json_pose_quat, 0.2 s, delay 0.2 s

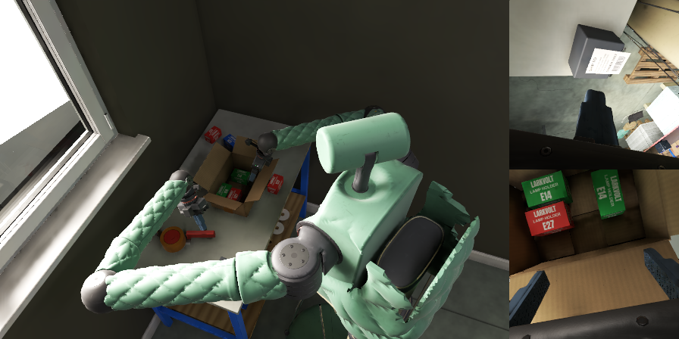R 637 -178 193, 27 10 -96, 32 -95 -1, 110. L 568 212 259, -51 13 -85, -82 -38 43, 0. Base. Camera -193 613 1597, 46 -43 -77, -74 -67 -7
{"right": {"position": [0.637, -0.178, 0.193], "rotation": [0.028, -0.976, -0.161, -0.145], "gripper": 0.110}, "left": {"position": [0.568, 0.212, 0.259], "rotation": [0.094, 0.790, -0.549, -0.256], "gripper": 0.000}, "base": [0.000, 0.000, 0.000]}

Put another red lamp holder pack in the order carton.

{"right": {"position": [0.566, -0.255, 0.228], "rotation": [0.032, -0.969, -0.156, -0.187]}, "left": {"position": [0.552, 0.221, 0.277], "rotation": [0.062, 0.759, -0.528, -0.376]}}
